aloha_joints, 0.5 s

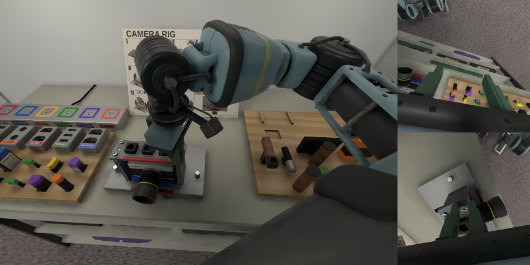R joints 122 30 -82 115 -84 98 -140, 427 -95 147, -1 -1 -100, -71 71 0, 17. L joints 155 62 -93 125 -61 103 -139, 367 272 270, 0 0 -100, 42 91 0, 70. Torso joints 364. Base. Head -27 47. Camera 201 -36 465, 61 -31 -73, -45 -89 0
[2.699, 1.082, -1.626, 2.185, -1.057, 1.792, -2.426, 0.63, 2.137, 0.526, -1.428, 2.005, -1.463, 1.713, -2.440, 0.15, 0.364, 0.000, 0.000, 0.000, -0.465, 0.812]

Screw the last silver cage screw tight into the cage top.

[2.698, 1.082, -1.626, 2.185, -1.058, 1.792, -2.426, 0.63, 2.139, 0.528, -1.431, 2.004, -1.460, 1.709, -2.113, 0.00, 0.364, 0.000, 0.000, 0.000, -0.466, 0.812]
